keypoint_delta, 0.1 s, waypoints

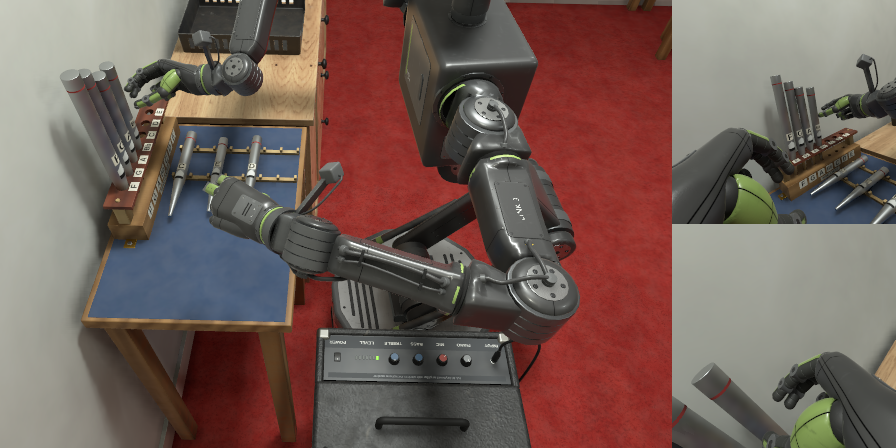R -388 690 865, -82 33 -47, -50 0 87, 31, tips 15 23 125, 24 69 126, 6 69 125, -10 41 66, -22 39 60. L -147 664 570, -21 77 61, 86 44 -27, 36, tips 15 -21 124, 24 -73 125, 6 -72 126, -10 -40 66, -21 -39 59. Base. Camera 1717, 1 79 62, 100 -1 0

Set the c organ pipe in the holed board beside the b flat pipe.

R544456481502498496497499504t500500500i500500500m500500500r500500500l500500500 L500500500503502499495498501t500500500r500500500l500499499 B500500500
